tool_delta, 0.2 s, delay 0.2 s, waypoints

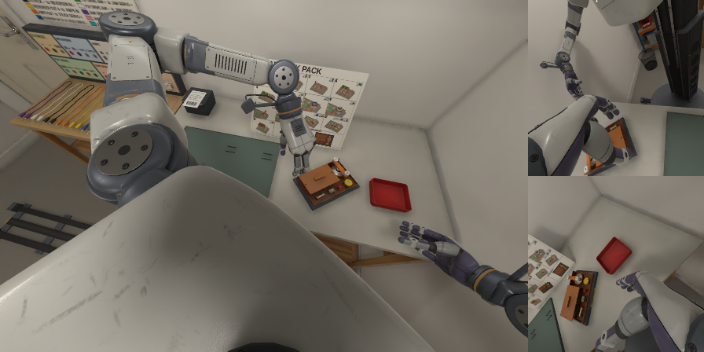R 381 487 101, -74 41 53, 66 60 45, 96, tips 15 -12 123, 21 106 124, 4 106 125, -13 107 122, -28 104 102. L 79 439 299, -1 100 -1, -47 0 88, 65, tips 15 -7 125, 24 -86 126, 6 -87 125, -10 -40 66, -21 -39 59. Base. Head 47 60. Camera 633, 0 87 49, 100 0 0

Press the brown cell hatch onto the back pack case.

done
